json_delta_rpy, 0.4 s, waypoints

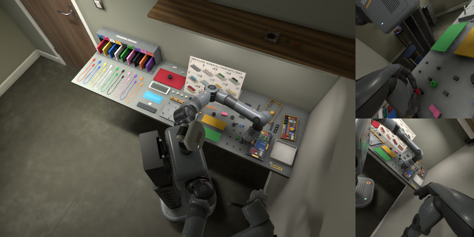R 276 -317 1179, -4 -24 -97, 65 73 -21, 96, tips 17 -13 122, 29 106 123, 6 107 125, -18 107 121. L 448 109 829, 1 0 -100, 83 56 0, 2, tips 17 -32 108, 25 -57 109, 6 -44 67, -13 -41 59. Base. Camera 14 -427 2304, 2 48 -88, 98 -20 -8

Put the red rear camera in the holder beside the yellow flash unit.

{"right": {"position": {"x": 0.2, "y": -0.1, "z": 0.0}, "thumb": {"thumb_x": 0.0, "thumb_y": 0.1, "thumb_z": 0.0}, "index": {"index_x": 0.0, "index_y": -0.1, "index_z": 0.0}, "ring": {"ring_x": 0.0, "ring_y": -0.1, "ring_z": 0.0}}, "left": {"position": {"x": 60.0, "y": 16.8, "z": 18.3}, "rotation": {"roll": 0.0, "pitch": 0.0, "yaw": 14.0}, "grip": 0.00, "thumb": {"thumb_x": 1.0, "thumb_y": -4.4, "thumb_z": -2.5}, "index": {"index_x": 0.0, "index_y": 4.3, "index_z": -2.2}, "middle": {"middle_x": 0.0, "middle_y": 0.0, "middle_z": -1.6}, "ring": {"ring_x": 0.0, "ring_y": -0.7, "ring_z": -0.8}}}
